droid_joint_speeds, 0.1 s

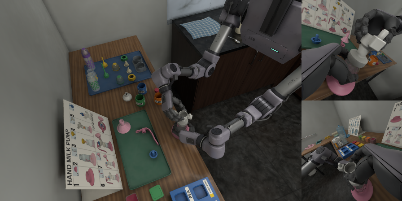R joints 29 -6 93 53 -94 12, 551 -21 988, -39 72 -58, 88 47 0, 34, tips 14 22 124, 23 70 125, 5 71 125, -12 64 121, -32 67 109. L joints 26 -7 75 60 -80 -1, 545 -22 883, -42 -80 -43, -89 46 0, 43, tips 14 -19 124, 23 -76 125, 5 -79 125, -11 -40 61, -27 -37 56. Torso joints 454. Base. Camera 911 308 1733, -30 -53 -79, -82 57 -7

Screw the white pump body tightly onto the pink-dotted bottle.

[-0.38, -0.23, 0.53, -0.64, 0.34, 0.37, 0.80, 0.012, -0.001, 0.000, 0.000, 0.000, 0.000, 0.000, 0.000, 0.000, 0.000, 0.000, 0.000, 0.000, 0.000, 0.000, -0.33, -0.12, 0.45, -0.32, 0.39, 0.30, 0.68, -0.016, 0.147, 0.041, 0.005, -0.086, 0.015, 0.000, -0.085, 0.016, -0.001, 0.000, 0.018, 0.000, 0.000, 0.000, 0.000, 0.000, 0.000, 0.00]
